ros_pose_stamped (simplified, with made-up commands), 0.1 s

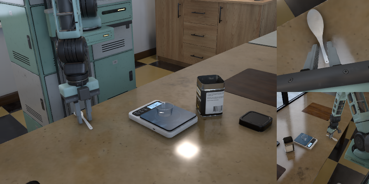R 526 -348 16, 5 -1 -100, 20 98 0, 21. Camera 1252 -748 462, -69 60 -41, 68 74 -5
pose: {position: {x: 0.5264, y: -0.3484, z: 0.0156}, orientation: {x: 0.099, y: 0.995, z: -0.001, w: 0.024}}
gripper: {position: 0.0209}

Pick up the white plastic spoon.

pose: {position: {x: 0.5263, y: -0.3485, z: 0.0157}, orientation: {x: 0.099, y: 0.995, z: -0.001, w: 0.024}}
gripper: {position: 0.0149}
